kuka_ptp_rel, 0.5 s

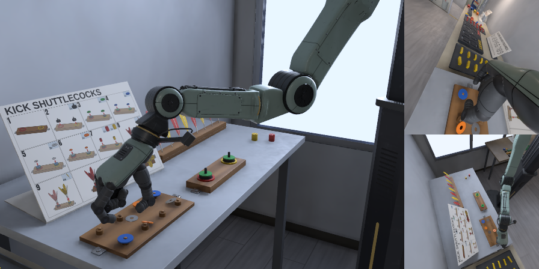R joints -84 29 68 10 -62 -17, 99 690 907, 0 -1 -100, -16 99 -1, 30, tips 22 22 129, 22 90 131, 8 53 89, -13 48 80. Torso joints 752. Base. Camera -632 946 1344, 81 -49 -31, -52 -85 1

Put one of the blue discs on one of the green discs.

PTP_REL {A1 -0.50, A2 1.13, A3 -4.76, A4 0.04, A5 3.63, A6 -0.20}
